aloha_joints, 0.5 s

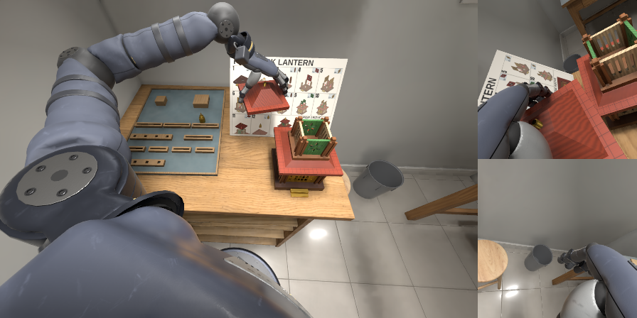R joints -20 132 28 111 101 -50 46, 530 -289 355, 0 0 -100, 100 0 0, 96, tips 15 -12 123, 21 106 124, 4 106 125, -13 107 122, -28 104 102. L joints 82 66 -73 106 93 -63 -2, 533 249 238, -2 -4 -100, -74 67 -1, 96, tips 14 22 117, 21 -117 118, 4 -116 119, -12 -116 116, -28 -109 99. Torso joints 721. Base. Head 35 56. Camera 108 41 590, 46 32 -83, 58 -82 0
[1.437, 1.146, -1.278, 1.851, 1.631, -1.096, -0.031, 1.00, 0.014, 0.022, 0.117, 0.021, -0.117, 0.118, 0.004, -0.116, 0.119, -0.012, -0.116, 0.116, -0.028, -0.109, 0.099, -0.342, 2.303, 0.482, 1.933, 1.767, -0.869, 0.810, 1.00, 0.015, -0.012, 0.123, 0.021, 0.106, 0.124, 0.004, 0.106, 0.125, -0.013, 0.107, 0.122, -0.028, 0.104, 0.102, 0.721, 0.000, 0.000, 0.000, 0.613, 0.978]

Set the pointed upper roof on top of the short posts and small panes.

[1.484, 0.807, -1.242, 1.565, 1.705, -1.199, -0.231, 1.00, 0.013, -0.002, 0.124, 0.020, -0.095, 0.124, 0.004, -0.106, 0.121, -0.012, -0.111, 0.118, -0.028, -0.109, 0.099, -0.340, 2.303, 0.482, 1.936, 1.767, -0.870, 0.811, 1.00, 0.015, -0.012, 0.123, 0.021, 0.106, 0.124, 0.004, 0.106, 0.125, -0.013, 0.107, 0.122, -0.028, 0.104, 0.102, 0.721, 0.000, 0.000, 0.000, 0.610, 0.977]
